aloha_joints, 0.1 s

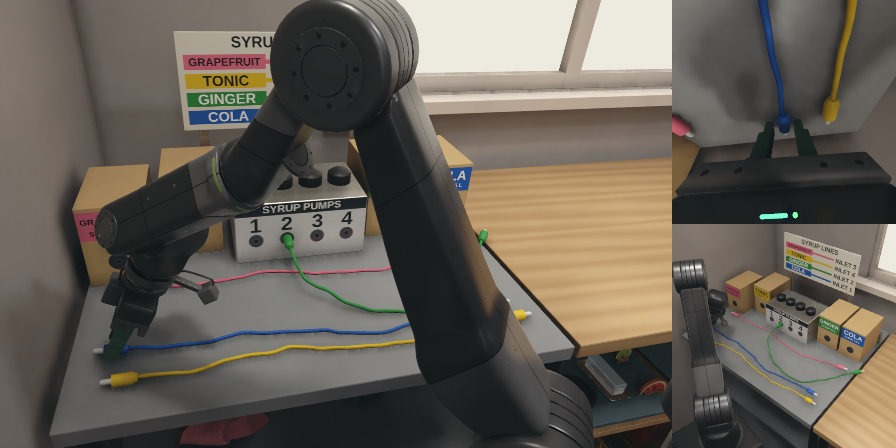R joints -66 39 84 26 36 -52, 300 529 23, -7 47 -88, -99 -15 0, 28. Torso joints 337. Camera -271 242 575, 86 -5 -51, -3 -100 5
[-1.145, 0.679, 1.466, 0.459, 0.622, -0.902, 0.25, 0.337]

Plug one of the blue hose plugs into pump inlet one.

[-1.147, 0.688, 1.471, 0.460, 0.608, -0.898, 0.25, 0.337]
